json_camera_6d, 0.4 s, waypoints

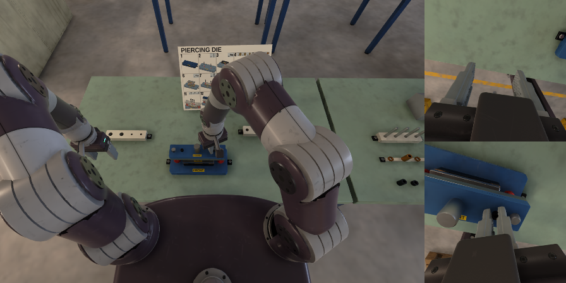R 3 29 828, 0 48 88, 91 -37 20, 11. L -384 49 747, 0 49 87, 100 -1 0, 63. Base. Head -1 61. Camera 1733, 0 -48 -88
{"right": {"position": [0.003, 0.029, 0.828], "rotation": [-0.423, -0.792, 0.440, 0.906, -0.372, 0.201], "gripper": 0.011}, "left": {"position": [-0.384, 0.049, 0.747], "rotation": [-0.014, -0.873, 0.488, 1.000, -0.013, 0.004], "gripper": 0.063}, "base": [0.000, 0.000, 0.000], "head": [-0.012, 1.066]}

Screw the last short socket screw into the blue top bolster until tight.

{"right": {"position": [0.003, 0.030, 0.827], "rotation": [0.497, -0.758, 0.423, 0.868, 0.433, -0.245], "gripper": 0.000}, "left": {"position": [-0.384, 0.049, 0.747], "rotation": [-0.014, -0.872, 0.489, 1.000, -0.013, 0.005], "gripper": 0.063}, "base": [0.000, 0.000, 0.000], "head": [-0.013, 1.066]}
